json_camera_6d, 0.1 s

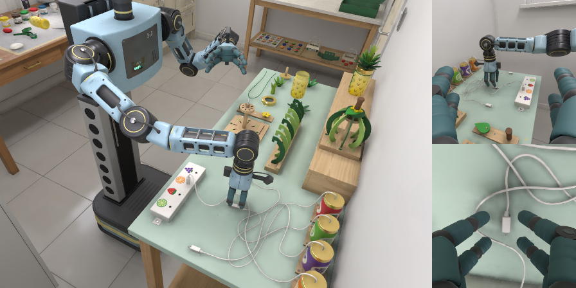R 69 169 944, -6 74 67, -25 64 -73, 32, tips 19 -24 131, 19 24 131, -19 24 131, -19 -24 131. L 36 -278 1068, -7 71 -70, -100 -5 5, 112, tips 19 66 131, 19 -66 131, -19 -66 131, -19 66 131. Base. Camera 794, 7 -75 -66
{"right": {"position": [0.069, 0.169, 0.944], "rotation": [0.966, 0.211, -0.149, -0.251, 0.636, -0.730], "gripper": 0.032, "thumb": [0.019, -0.024, 0.131], "index": [0.019, 0.024, 0.131], "middle": [-0.019, 0.024, 0.131], "ring": [-0.019, -0.024, 0.131]}, "left": {"position": [0.036, -0.278, 1.068], "rotation": [0.002, -0.704, -0.711, -0.997, -0.053, 0.050], "gripper": 0.112, "thumb": [0.019, 0.066, 0.131], "index": [0.019, -0.066, 0.131], "middle": [-0.019, -0.066, 0.131], "ring": [-0.019, 0.066, 0.131]}, "base": [0.000, 0.000, 0.000]}

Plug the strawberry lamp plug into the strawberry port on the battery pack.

{"right": {"position": [0.084, 0.183, 0.947], "rotation": [0.971, 0.192, -0.143, -0.234, 0.633, -0.738], "gripper": 0.032, "thumb": [0.019, -0.024, 0.131], "index": [0.019, 0.024, 0.131], "middle": [-0.019, 0.024, 0.131], "ring": [-0.019, -0.024, 0.131]}, "left": {"position": [0.036, -0.278, 1.069], "rotation": [0.000, -0.704, -0.710, -0.997, -0.053, 0.052], "gripper": 0.112, "thumb": [0.019, 0.066, 0.131], "index": [0.019, -0.066, 0.131], "middle": [-0.019, -0.066, 0.131], "ring": [-0.019, 0.066, 0.131]}, "base": [0.000, 0.000, 0.000]}
